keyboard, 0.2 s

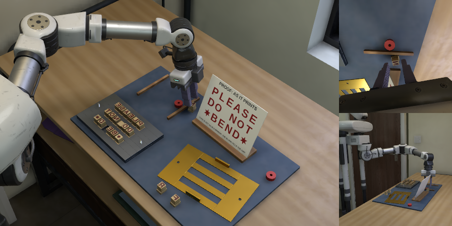R 63 981 1015, 15 98 -10, 51 1 86, 30. Base. Camera 1036, 0 72 70, 100 0 0

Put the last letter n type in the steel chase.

> d1 f4 e1
